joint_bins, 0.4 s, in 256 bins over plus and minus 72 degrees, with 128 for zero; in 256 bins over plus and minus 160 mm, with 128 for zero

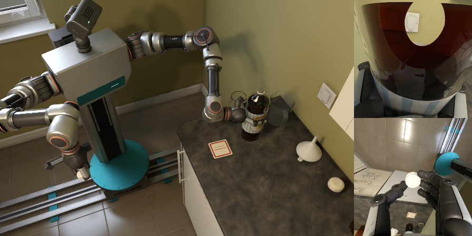R joints 127 39 -105 92 119 -98 -129, 597 -277 308, 0 0 -100, -100 1 0, 22, tips 0 -20 145, 23 18 146, 0 20 147, -23 16 146. L joints 113 37 -133 87 -152 92 26, 724 510 190, 55 83 -9, 83 -55 0, 63, tips 0 42 144, 23 -36 146, 0 -38 146, -23 -41 146. Torso joints 691. Base. Camera 1261 -309 1250, -54 36 -76, 59 81 -4

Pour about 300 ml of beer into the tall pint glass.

128 128 128 128 128 128 128 15 128 128 128 128 128 128 128 128 128 128 128 128 128 128 128 128 128 128 127 98 128 128 128 128 128 128 128 128 128 128 128 128 128 128 128 128
